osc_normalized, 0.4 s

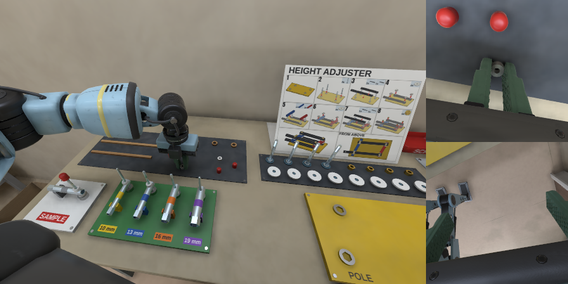R 322 -500 1098, 0 0 -100, 0 -100 0, 110. L 519 234 817, 0 0 -100, 19 -98 0, 14. Base. Head 18 43. Camera 215 26 1247, 70 23 -68, 31 -95 0

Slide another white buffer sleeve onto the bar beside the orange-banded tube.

[0.000, 0.000, 0.000, 0.000, 0.000, 0.000, -1.00, -0.167, -0.049, 0.313, 0.000, 0.000, 0.000, 1.00, 0.000, 0.000, 0.000, 0.000, 0.000]
